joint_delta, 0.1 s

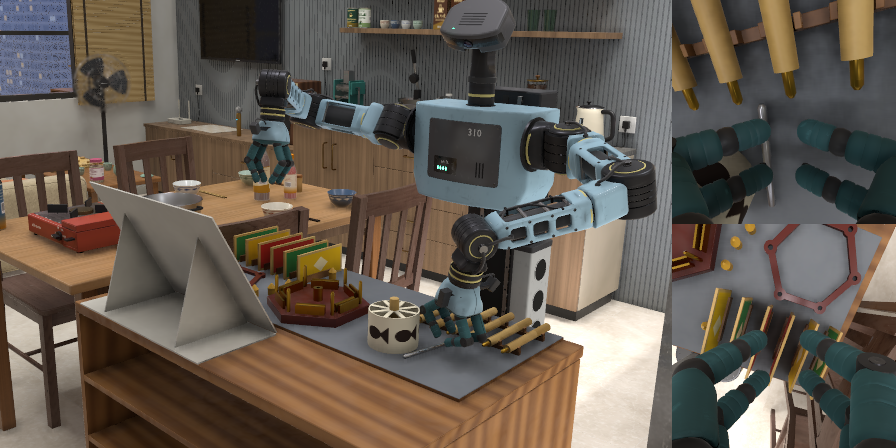R joints 124 86 -103 119 100 -97 104, 405 -354 239, 16 6 -99, 34 -94 0, 24, tips 19 -20 131, 19 20 131, -19 20 131, -19 -20 131. L joints 82 55 -97 93 96 -71 -67, 487 236 23, -4 -22 -98, 21 95 -22, 16, tips 19 16 109, 19 -16 109, -19 -16 109, -19 16 109. Torso joints 695. Base. Camera 1582 962 590, -71 -66 -25, -68 73 2

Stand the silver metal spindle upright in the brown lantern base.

Rt500500500i500501499m500501499r500499499 L475509520480554521460500t500500500i500500500m500500500r500500500 B500500500
